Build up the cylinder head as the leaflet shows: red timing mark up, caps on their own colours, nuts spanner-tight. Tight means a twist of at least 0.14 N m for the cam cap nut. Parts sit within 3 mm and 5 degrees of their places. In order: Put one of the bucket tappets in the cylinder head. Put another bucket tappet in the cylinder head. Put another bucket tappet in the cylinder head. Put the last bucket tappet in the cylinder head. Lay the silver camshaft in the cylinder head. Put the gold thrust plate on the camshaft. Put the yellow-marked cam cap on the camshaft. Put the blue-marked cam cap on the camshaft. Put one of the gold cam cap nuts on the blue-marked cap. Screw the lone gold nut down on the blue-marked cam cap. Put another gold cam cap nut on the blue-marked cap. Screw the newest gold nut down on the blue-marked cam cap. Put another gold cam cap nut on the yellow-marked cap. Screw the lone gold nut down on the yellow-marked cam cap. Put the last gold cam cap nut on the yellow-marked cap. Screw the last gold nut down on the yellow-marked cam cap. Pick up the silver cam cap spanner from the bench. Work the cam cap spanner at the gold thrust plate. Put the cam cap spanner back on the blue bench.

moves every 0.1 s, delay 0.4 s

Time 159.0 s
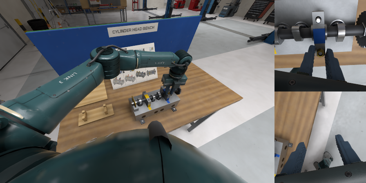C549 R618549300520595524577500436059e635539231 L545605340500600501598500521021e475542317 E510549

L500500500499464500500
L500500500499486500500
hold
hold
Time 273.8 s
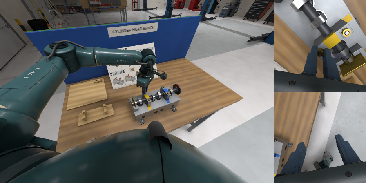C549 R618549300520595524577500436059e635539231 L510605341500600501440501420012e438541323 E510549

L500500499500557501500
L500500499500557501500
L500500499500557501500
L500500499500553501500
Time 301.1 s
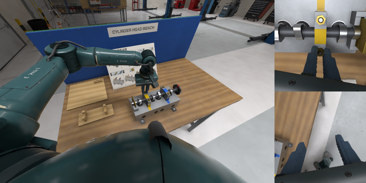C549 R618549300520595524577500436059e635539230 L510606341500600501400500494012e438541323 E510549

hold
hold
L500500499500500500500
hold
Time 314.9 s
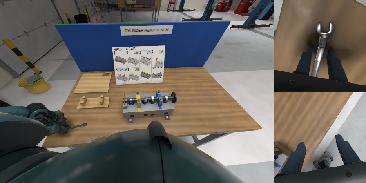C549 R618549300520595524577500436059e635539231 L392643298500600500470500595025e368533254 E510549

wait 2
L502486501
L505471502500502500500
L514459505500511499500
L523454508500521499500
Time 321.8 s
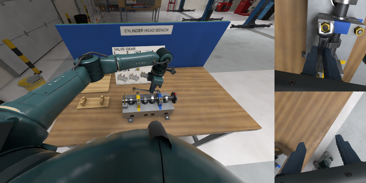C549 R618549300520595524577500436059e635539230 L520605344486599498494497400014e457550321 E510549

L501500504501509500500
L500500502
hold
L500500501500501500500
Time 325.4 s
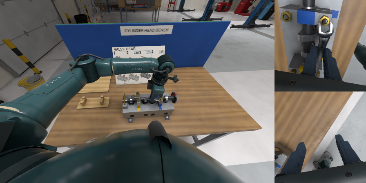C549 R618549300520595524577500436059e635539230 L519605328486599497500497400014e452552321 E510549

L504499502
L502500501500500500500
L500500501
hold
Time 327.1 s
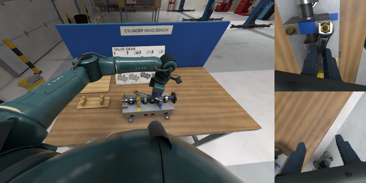C549 R618549300520595524577500436059e635539231 L522605332486599501474497404014e455550321 E510549

L496500500500497500500
L492499498500493500500
L488494498
L486490499500497500500
L481490499500498500500e482498502
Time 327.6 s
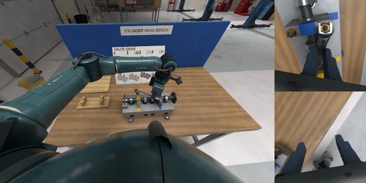C549 R618549300520595524577500436059e635539231 L522605333486599501469497405014e455550321 E510549

L475492497500498501500e475501501
L467496496500498501500
L463498495500497500500
L461499495500497500500
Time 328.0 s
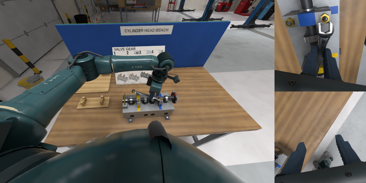C549 R618549300520595524577500436059e636539230 L518603332486599500475497403014e451549322 E510549

L461499495500497500500
L465500496500497501500
L469500496499497501500
L474502497
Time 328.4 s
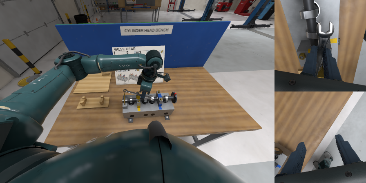C549 R618549300520595524577500437059e635539230 L505601330486599500478497402014e438550322 E510549

L479505498500498500500
L488509499
L496511499
L500507500
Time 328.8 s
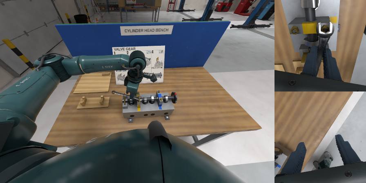C549 R618549300520595524577500436059e636539230 L490601328486599500483497402014e424550319 E510549

hold
hold
hold
hold
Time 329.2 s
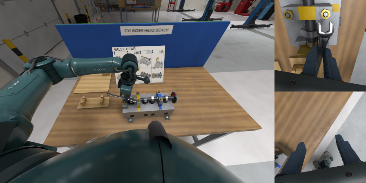C549 R618549300520595524577500436059e636539230 L484604327486599499484497401014e418551317 E510549

L501500500
L502501500
L503501500
L503501500
L503500500
L503500499
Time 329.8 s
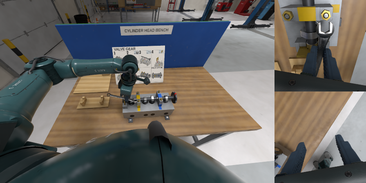C549 R618549300520595524577500436059e635539230 L484605327486599499484497401014e418551317 E510549

L502500497500498499500
L502500495500493499500
L501499494499488500500
L502499494499487500500
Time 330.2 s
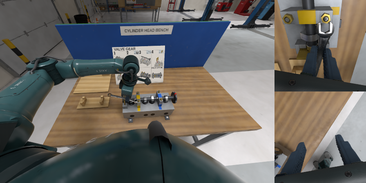C549 R618549300520595524577500436059e635539230 L486605327486599499484497401014e419552317 E510549

L503500495500487500500
L504500497500491500500
L505500499500494500500
L505500501
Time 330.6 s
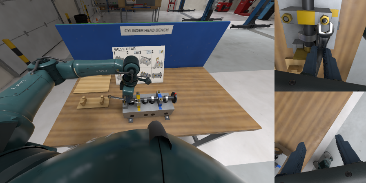C549 R618549300520595524577500436059e636539230 L486605326487599498494497400014e420552317 E510549

L505500502
hold
hold
hold
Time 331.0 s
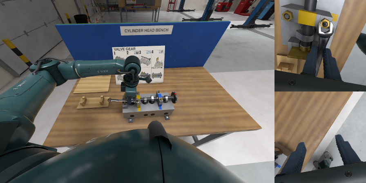C549 R618549300520595524577500436059e635539230 L488605324488599496507497400014e421553318 E510549

L500500503500505500500
L500500505500511500500
L500500506500514500500
L500500507501514500500
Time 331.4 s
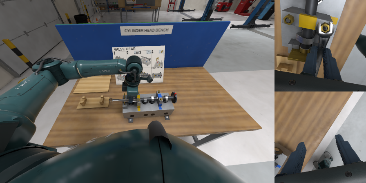C549 R618549300520595524577500436059e635539230 L489605325488599496508497400014e422553318 E510549

L500500507501515500500
L500500507500515500500
L501500507500515500500
L501500506500514500500
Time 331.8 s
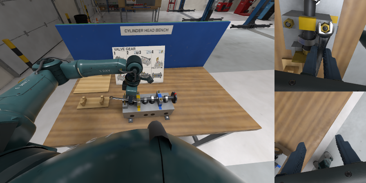C549 R618549300520595524577500436059e635539231 L489605326487599497495497400014e422553318 E510549

L501500504501509500500
hold
hold
L497500500500497500500
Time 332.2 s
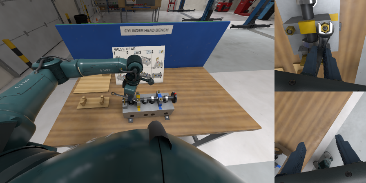C549 R618549300520595524577500436059e635539231 L489605329487599500472497404014e423552319 E510549

L493499498500493500500
L489496498500493500500
L488493501
L491490509500497500500
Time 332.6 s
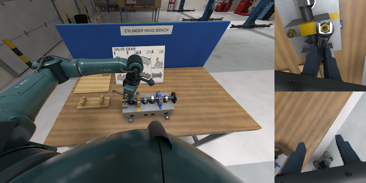C549 R618549300520595524577500436059e635539231 L490605330487599501468497405014e423551319 E510549

L495490517501496500500
L497493521500495501500
L497498523500494501500
L497503521500495500500
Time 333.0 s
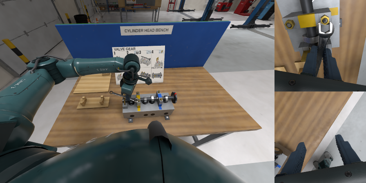C549 R618549300520595524577500436059e636539231 L486604329487599500474497403014e420551318 E510549

L498506516501496500500
L499509509
L500509503500499500500
L499506500
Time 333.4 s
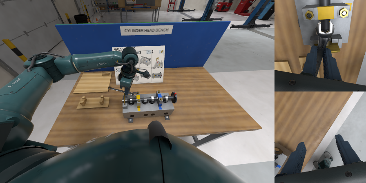C549 R618549300520595524577500436059e635539230 L484601338486599499482497402014e420549318 E510549

hold
hold
hold
L501500500
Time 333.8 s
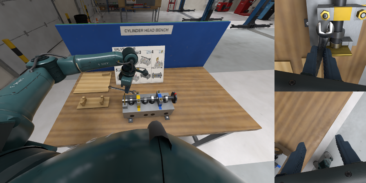C549 R618549300520595524577500436059e635539230 L483604342486599499485497401014e420550318 E510549

L502501500
L502501501
L503501501
L503500501
L503500499499499500500
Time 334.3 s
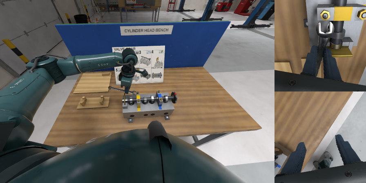C549 R618549300520595524577500436059e635539230 L483605341487599499485497401014e420551318 E510549

L502499497499497500500
L502499495500493499500
L502500494501489499500
L502500494500487500500
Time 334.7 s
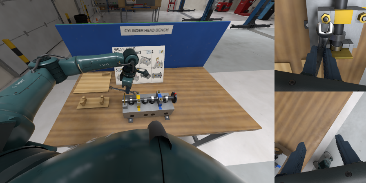C549 R618549300520595524577500436059e635539230 L484605342487599499485497401014e421551318 E510549

L503500495499488500500
L504500497499491500500
L504500499500494500500
L505499501
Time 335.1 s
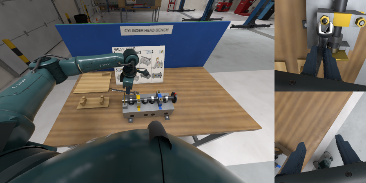C549 R618549300520595524577500436059e635539230 L485605340488599498495497400014e421551318 E510549

L505499502
hold
hold
hold
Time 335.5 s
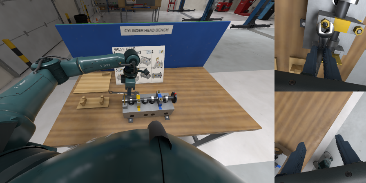C549 R618549300520595524577500436059e635539230 L487605339488599495508496400014e422552318 E510549

L500500503500505500500
L500500505500511501500
L500500506501514501500
L500500507501514500500
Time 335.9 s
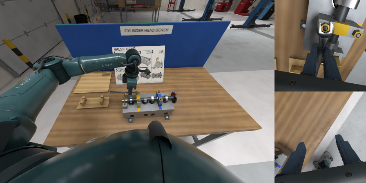C549 R618549300520595524577500436059e635539230 L488605339488599495509496400014e423552319 E510549

L500500507500514499500
L501500507500515500500
L501500507500515500500
L501500506500514500500
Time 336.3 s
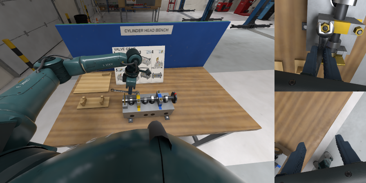C549 R618549300520595524577500436059e635539231 L488605341487599497496496400014e424551319 E510549

L501500504500509499500
hold
hold
L498500500500496500500
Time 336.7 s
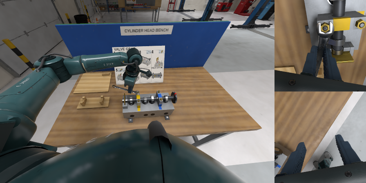C549 R618549300520595524577500436059e635539231 L488605343486599500476496403014e425551319 E510549

L495500498500493500500
L490500499500494500500
L486499499500496500500
L485491498500495500500
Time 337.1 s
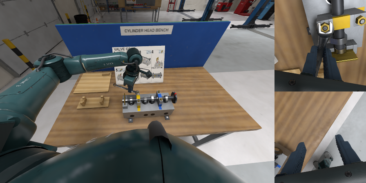C549 R618549300520595524577500436059e635539231 L488605344487599501469496405014e425550319 E510549

L483483494500491500500
L473484487500482500500
L461490480500472499500
L456496479500465499500
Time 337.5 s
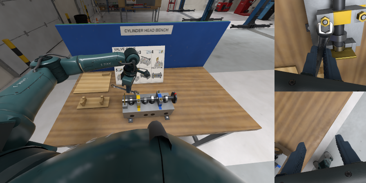C549 R618549300520595524577500436059e635539231 L485605343487599499475496403014e422550318 E510549

L458499479500463499500
L462500481500464500500
L464500481500464500500
L466500483500464499500
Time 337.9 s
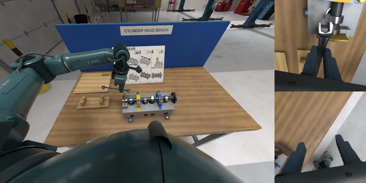C549 R618549300520595524577500436059e635539230 L471599337489599497506497400014e405549311 E510549

L467500484501463499500
L468500484501463500500
L468500485501464500500
L469500486501464500500
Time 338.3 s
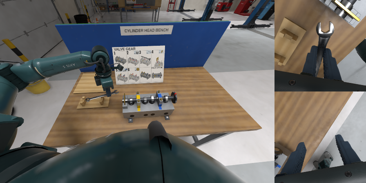C549 R618549300520595524577500436059e635539230 L457599329493600493550498414014e393548302 E510549

L469500486501464500500
L469500485500464501500
L469500485500464501500
L470501486501464501500
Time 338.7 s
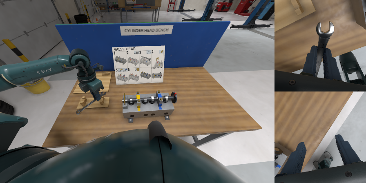C549 R618549300520595524577500436059e635539230 L444599323498600493587498451014e381546288 E510549

L469504486501464501500
L469507486501464501500
L470511487501464501500
L471515487501464502500e494490467
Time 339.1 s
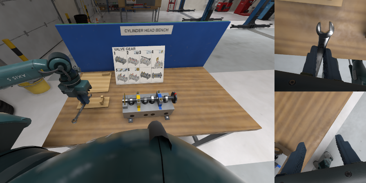C549 R618549300520595524577500436059e635539230 L431599316502600494600498502014e372542272 E510549

L473519487501464502500e497492471
L474523489501464501500e499494477
L475527489500464501500e499494481
L477530489500464502500
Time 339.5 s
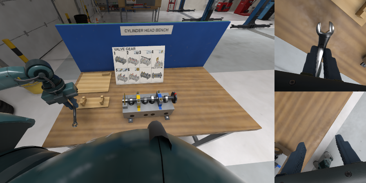C549 R618549300520595524577500436059e635539230 L419602310503600497585499552014e368536256 E510549

L478533489500464502500
L477535489500464502500
L476538489500464502500
L477538489500468501500
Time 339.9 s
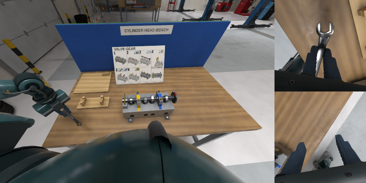C549 R618549300520595524577500436059e635539231 L408612305502600500547499588014e368533246 E510549

L480537490500473501500
L488531494499483501500
L495524497
L499513499500499500500
